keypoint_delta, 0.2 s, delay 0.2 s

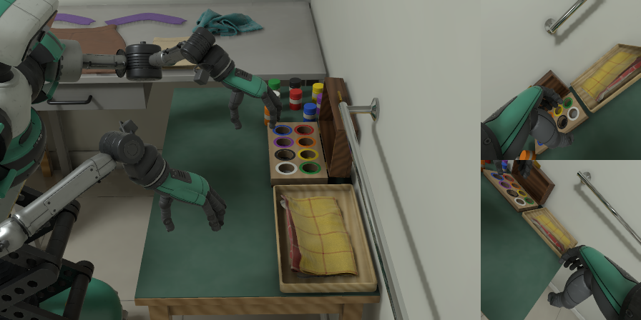R -106 736 847, 0 100 0, 97 0 26, 63, tips 15 8 124, 21 86 125, 4 86 125, -13 87 122, -27 89 109. L 21 726 1174, 10 99 -1, -99 10 9, 63, tips 15 -8 124, 21 -86 126, 4 -86 125, -13 -87 122, -28 -88 109. Base. Camera 898, -1 58 82, 100 2 0

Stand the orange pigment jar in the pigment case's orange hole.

R500500500496500498504500500t500500500i500500500m500500500r500501500l500500500 L500500499504499501495500501t500500500i500500500m500500500r500500500l500501500 B507530500
